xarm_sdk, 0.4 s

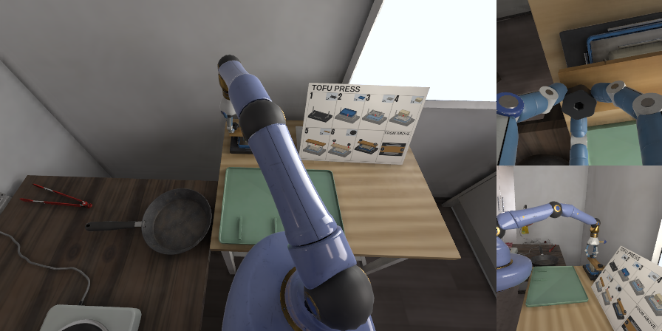R 656 231 108, 1 0 -100, -66 -76 0, 28, tips 0 -22 147, 19 11 147, -19 11 146. Base. Camera 12 153 773, 56 2 -83, 3 -100 0
arm.set_servo_cartesian([655.7, 231.3, 108.4, -179.7, -0.2, -40.9])
arm.set_gripper_position(169)
arm.move_thumb(0.0, -22.2, 147.2)
arm.move_index(19.2, 11.0, 146.7)
arm.move_middle(-19.3, 10.6, 146.1)
base.move(0.0, 0.0, 0.0)

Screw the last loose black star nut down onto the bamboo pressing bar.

arm.set_servo_cartesian([654.9, 231.6, 109.1, -180.2, -0.1, 4.2])
arm.set_gripper_position(208)
arm.move_thumb(0.0, -25.7, 147.1)
arm.move_index(21.9, 11.7, 147.0)
arm.move_middle(-21.2, 12.4, 146.3)
base.move(0.1, 0.0, 0.0)
